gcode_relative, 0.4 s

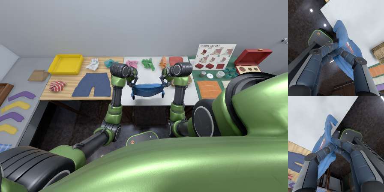R 437 -274 1168, 0 0 -100, -91 -41 0, 0, tips 0 -9 145, 12 2 146, -12 2 146. L 496 -48 1168, 0 0 -100, 57 -82 0, 0, tips 0 9 145, 12 -1 146, -12 -2 146. Base. Camera 93 -18 1790, 42 -12 -90, -27 -96 0

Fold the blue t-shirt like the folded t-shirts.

T1 G91 G1 X-21.4 Y5.8 Z-13.5 A0.0 B0.0 C0.0 S0.1
T2 G91 G1 X-21.0 Y6.3 Z-13.7 A0.0 B0.0 C0.0 S0.2
